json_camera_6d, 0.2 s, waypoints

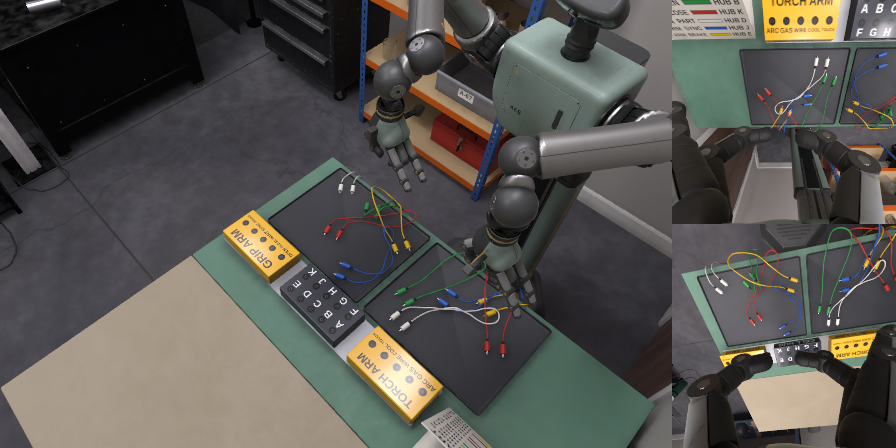R 117 -149 1196, 2 59 81, 62 63 -47, 22, tips 0 -21 129, 23 101 131, 0 19 130, -23 101 131. L 305 105 1043, 2 59 81, -62 -63 47, 22, tips 0 21 129, 23 -102 129, 0 -19 130, -23 -102 129. Base. Camera 1271, -1 -59 -81
{"right": {"position": [0.117, -0.149, 1.196], "rotation": [0.787, -0.507, 0.352, 0.617, 0.630, -0.472], "gripper": 0.022, "thumb": [0.000, -0.021, 0.129], "index": [0.023, 0.101, 0.131], "middle": [0.000, 0.019, 0.130], "ring": [-0.023, 0.101, 0.131]}, "left": {"position": [0.305, 0.105, 1.043], "rotation": [-0.787, 0.507, -0.352, -0.617, -0.630, 0.472], "gripper": 0.022, "thumb": [0.000, 0.021, 0.129], "index": [0.023, -0.102, 0.129], "middle": [0.000, -0.019, 0.130], "ring": [-0.023, -0.102, 0.129]}, "base": [0.000, 0.000, 0.000]}

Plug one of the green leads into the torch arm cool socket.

{"right": {"position": [0.118, -0.149, 1.197], "rotation": [0.787, -0.505, 0.353, 0.616, 0.631, -0.472], "gripper": 0.022, "thumb": [0.000, -0.021, 0.128], "index": [0.023, 0.103, 0.129], "middle": [0.000, 0.018, 0.130], "ring": [-0.023, 0.103, 0.129]}, "left": {"position": [0.305, 0.105, 1.043], "rotation": [-0.787, 0.505, -0.353, -0.616, -0.631, 0.471], "gripper": 0.022, "thumb": [0.000, 0.021, 0.128], "index": [0.023, -0.103, 0.129], "middle": [0.000, -0.019, 0.131], "ring": [-0.023, -0.103, 0.129]}, "base": [0.057, -0.040, 0.077]}
